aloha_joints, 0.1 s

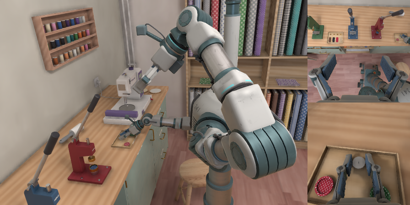R joints 23 26 -17 80 -141 40 -11, 661 -276 23, 80 25 -55, 30 -95 0, 31. L joints 42 130 31 117 -44 94 44, 203 307 644, 68 3 -73, 7 -100 2, 96. Torso joints 425. Base. Camera -69 895 881, 35 -84 -42, -93 -35 -7
[0.727, 2.264, 0.547, 2.038, -0.768, 1.635, 0.764, 1.00, 0.410, 0.451, -0.293, 1.399, -2.458, 0.695, -0.185, 0.32, 0.425, 0.000, 0.000, 0.000]

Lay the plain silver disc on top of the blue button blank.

[0.729, 2.264, 0.547, 2.038, -0.767, 1.636, 0.764, 1.00, 0.404, 0.478, -0.276, 1.495, -2.469, 0.772, -0.140, 0.28, 0.425, 0.000, 0.000, 0.000]
